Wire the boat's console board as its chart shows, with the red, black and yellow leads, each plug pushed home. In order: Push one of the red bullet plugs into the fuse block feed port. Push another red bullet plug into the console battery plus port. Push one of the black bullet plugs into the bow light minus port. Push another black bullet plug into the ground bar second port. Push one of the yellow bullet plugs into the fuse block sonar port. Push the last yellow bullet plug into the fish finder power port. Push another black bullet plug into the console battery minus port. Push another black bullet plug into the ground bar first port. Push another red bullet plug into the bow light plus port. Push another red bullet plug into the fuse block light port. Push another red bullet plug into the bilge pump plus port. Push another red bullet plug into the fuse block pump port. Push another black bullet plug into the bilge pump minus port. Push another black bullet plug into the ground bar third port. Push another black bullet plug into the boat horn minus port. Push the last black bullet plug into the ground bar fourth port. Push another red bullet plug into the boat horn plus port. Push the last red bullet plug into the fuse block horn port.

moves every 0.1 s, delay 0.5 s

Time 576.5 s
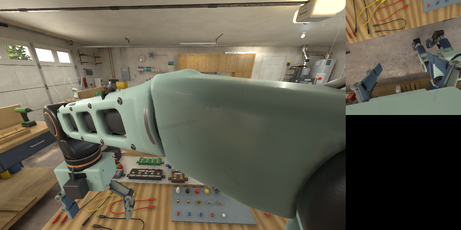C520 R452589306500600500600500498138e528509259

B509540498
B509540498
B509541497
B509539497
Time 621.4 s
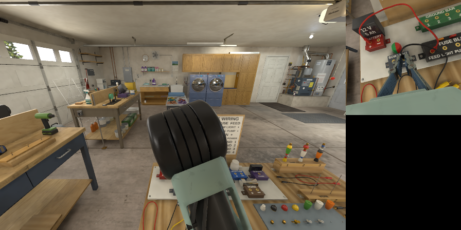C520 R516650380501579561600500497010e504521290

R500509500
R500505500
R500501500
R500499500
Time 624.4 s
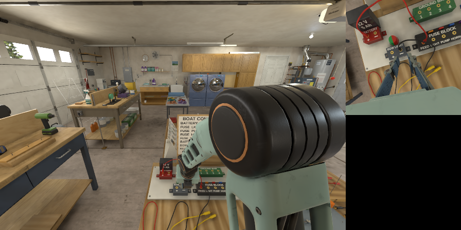C520 R518639371503592538600499493030e525513282

R505502481481503502500
R505503482481503502500
R505504482481502502500
R505504481481502503500
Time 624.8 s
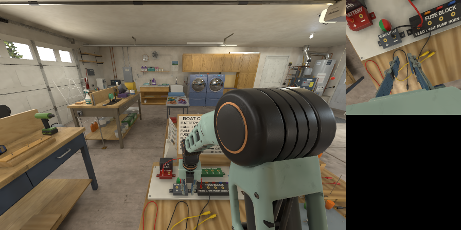C520 R519638362501600509600500490030e528515287

R505504482481503503500
R504505482481503503500
R504507483481503503500
R504508483481502503500
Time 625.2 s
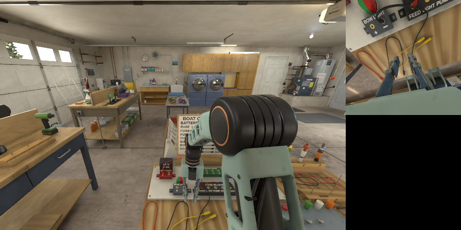C520 R521639354497598480599500486030e529519296

R504509485482502503500
R504511486482502504500
R503514490485502503500
R502517493488502502500
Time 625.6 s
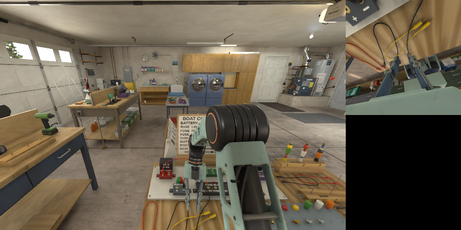C520 R523641346492588453598500482030e530526308

R501518495492501502500
R501516497495501501500
R500511499
R500507500500500500500
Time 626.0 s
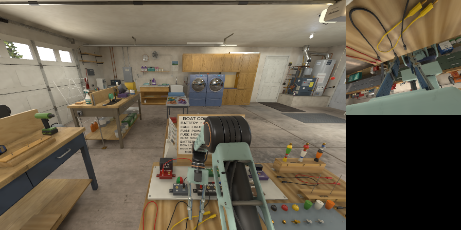C520 R525645339485571431598500479030e533537321

hold
R500501500
hold
hold
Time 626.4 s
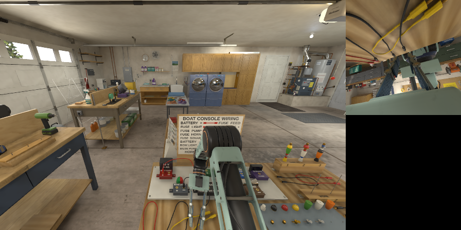C520 R526652337482560422597500477030e535548329

R500502497500500500494
R500505492501499500500
R500510487501498500500
R500513482501498500500
R500514483
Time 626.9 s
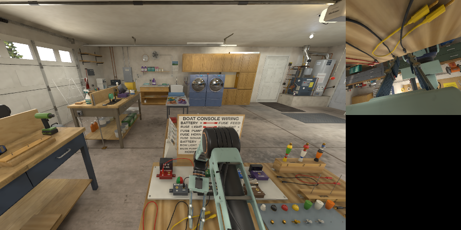C520 R526654337482560422597500477030e535549330

R499512486501499500500
R499511491
R499509495
R500505498
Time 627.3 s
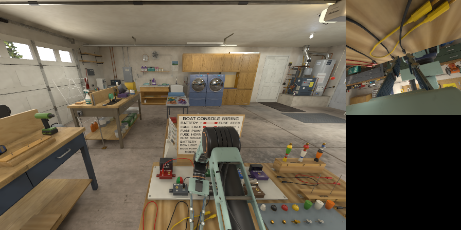C520 R525656333483561422598500478024e535548329

R500503499
R500503499500500500490
R500503499500500500490
R500503499501500500490
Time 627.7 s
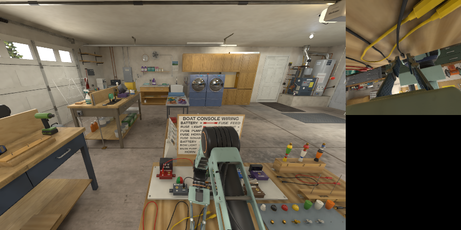C520 R525662327484561423598500480024e534548329

R499502500501500500493
R499502500500500500493
R499502500500500500494
R499502500501500500494
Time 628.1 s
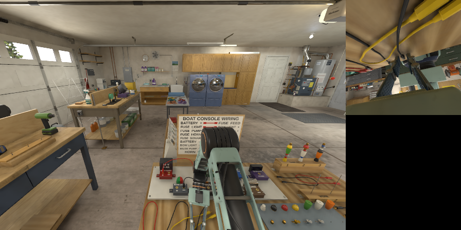C520 R525663327484561423598500480023e534549330

R499502500501500500494
hold
hold
R499499500
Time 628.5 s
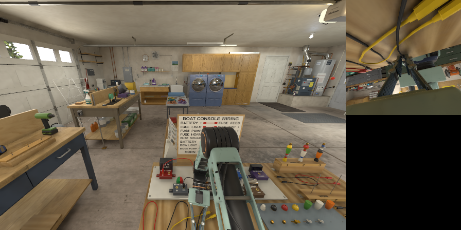C520 R525663327484561423598500480011e534549330

R499495500
R500486501502500500500
R501477504505500499500
R503470507509499498500
R504467511512498498500
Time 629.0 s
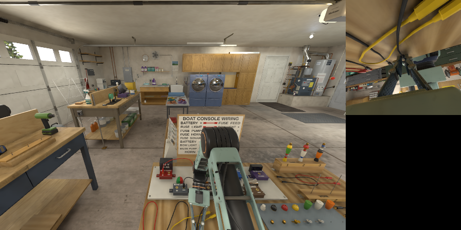C520 R525663327484562423598500480011e534549329

R507466517515498497500
R509468522516498497500
R511472527517498497500
R512475532518498497500
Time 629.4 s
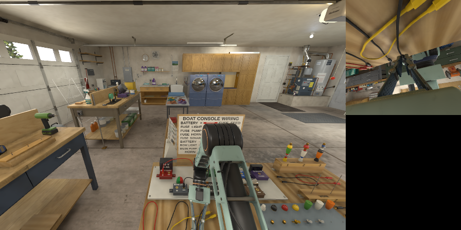C520 R525657327485565426598500480011e534543325

R514479536518498497500
R514483537517498497500
R515486538517498498500
R515488539518498498500
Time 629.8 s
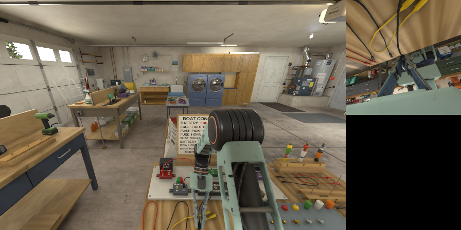C520 R528643334490580441599500483011e533528310

R516490540519498498500
R515492541519498498500
R515494540518498498500
R516496540518498498500
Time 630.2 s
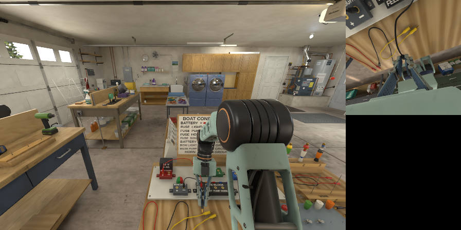C520 R534633349495593465599500486011e533521300

R516497541519498498500
R515499541519498498500
R515501541519498498500
R515504541519498499500
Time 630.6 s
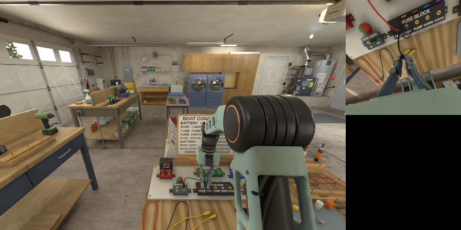C520 R541628367498600491599501489011e535518295

R515507540519498499500
R515511538518498499500
R513516533517498499500
R510519527515498500500
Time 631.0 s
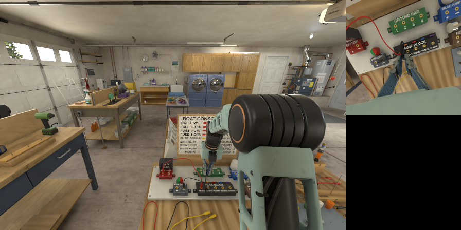C520 R548627385501598518600500492011e537518295

R507522518512499500500
R504524510508499500500
R501523504
R500517501
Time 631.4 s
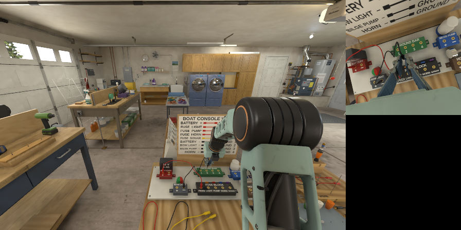C520 R555629403502590544600500495011e541520298

R499511499500500500500
R499508499
hold
hold
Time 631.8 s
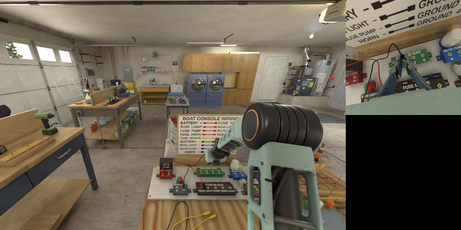C520 R558638411502580560600500497011e549525304

hold
hold
hold
R500502501
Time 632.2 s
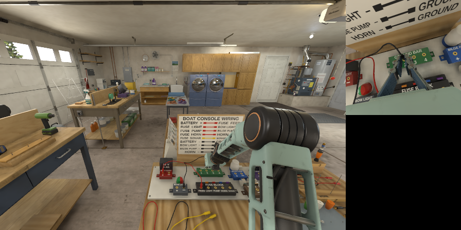C520 R559644412502580560600500498011e552527306

R500504501501500500500
R499505501
R499506501501500500500
R500506500
R500505500
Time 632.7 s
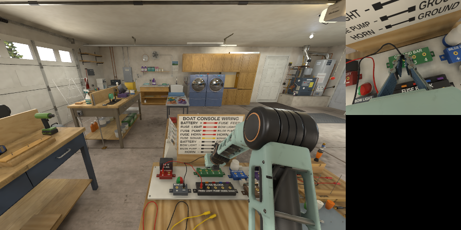C520 R558644412501580560600500498011e552527307

R500503500
R500503500
R500503500
R500502500
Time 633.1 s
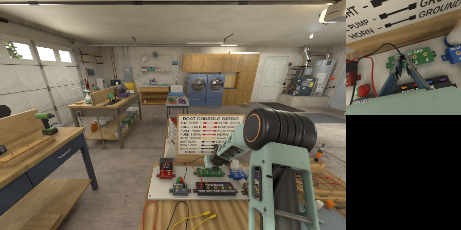C520 R558647412501579561600500498011e553528308

R500502500
hold
hold
R500504500
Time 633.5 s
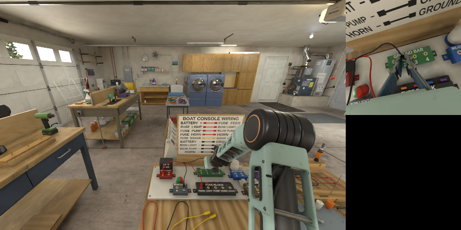C520 R558648412502579562600500498011e554529309

R500506500
R500509500
R500512500
R500513499
R500516499
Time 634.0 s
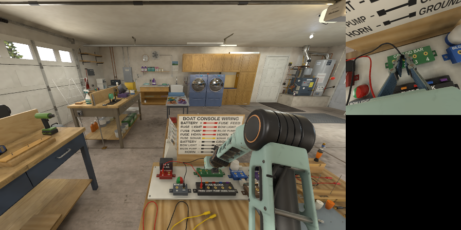C520 R558649412502579562600500498011e554529309

R500515499
hold
R500510499
R500505499
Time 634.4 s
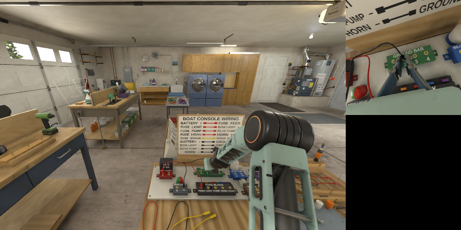C519 R558650413502578563600500498011e555531310

R500502500
R500499500
hold
hold
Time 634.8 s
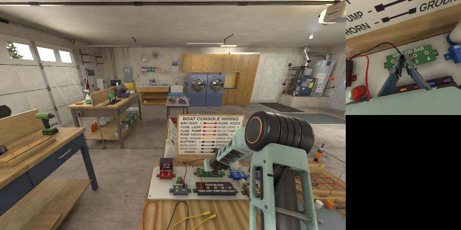C519 R558651413502577563600500498011e556531311

R501499500500500500515
hold
R500499500
hold
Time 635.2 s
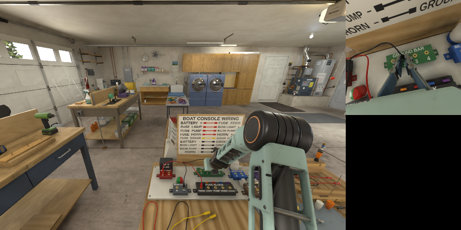C520 R558651412501579562600500498011e555531310

R500498499
R500494498
R500487496499499500500
R500480494498498500500
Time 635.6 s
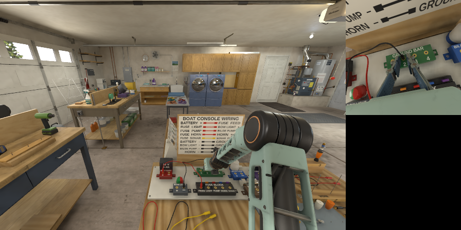C520 R558651412501579562600500498026e555531310

R499473493496496500504
R498467493494493500500
R498463494491490500500
R498462493489487499500
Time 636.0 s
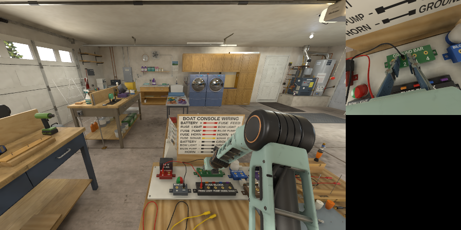C520 R558649412501579561600500498026e554530309

R498463493488486498500
R497462493488485498500
R495464491488486497500
R494464489488486496500
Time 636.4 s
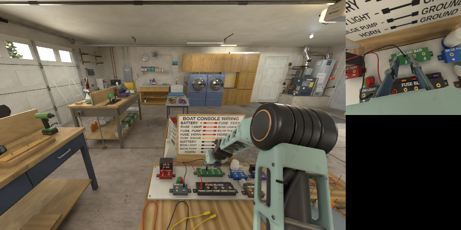C520 R558636409497583556600500506030e553524302

R493465487488486496500
R493467485489486495500
R492468482489486495500
R489469480489486494500
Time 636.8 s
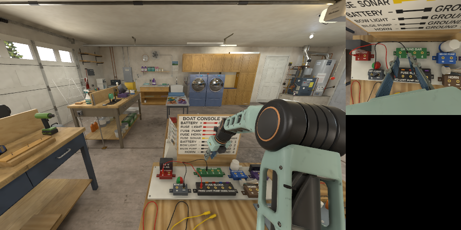C520 R556619405489592538596500527030e552522298

R487472478489485493500
R486475475490485493500
R485480472490486492500
R484486470491486492500
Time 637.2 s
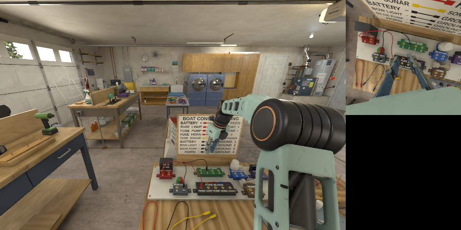C520 R553604398490598520588499547030e550521298

R482493468491485491500
R483500467491486491500
R483507468492486491500
R484514470493486490500
